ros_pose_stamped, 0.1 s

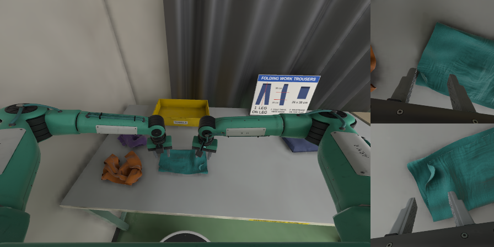R 506 -91 72, 0 -1 -100, 22 98 0, 51. L 512 118 72, 0 0 -100, 13 -99 0, 51. Base. Head 0 42. Camera 139 0 631, 74 0 -67, 0 -100 0
right_pose: {position: {x: 0.5059, y: -0.0913, z: 0.0720}, orientation: {x: 0.108, y: 0.994, z: -0.003, w: 0.000}}
right_gripper: {position: 0.0510}
left_pose: {position: {x: 0.5116, y: 0.1180, z: 0.0721}, orientation: {x: 0.998, y: 0.066, z: 0.002, w: 0.002}}
left_gripper: {position: 0.0509}
base: {forward: 0.0000, left: 0.0000, turn_left: 0.000}
head: {pan: -0.001, tilt: 0.733}

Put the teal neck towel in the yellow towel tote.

right_pose: {position: {x: 0.4989, y: -0.0842, z: 0.0661}, orientation: {x: 0.178, y: 0.984, z: -0.003, w: 0.000}}
left_pose: {position: {x: 0.5026, y: 0.1131, z: 0.0662}, orientation: {x: 0.991, y: 0.135, z: 0.001, w: 0.002}}
base: {forward: 0.0001, left: 0.0001, turn_left: 0.000}
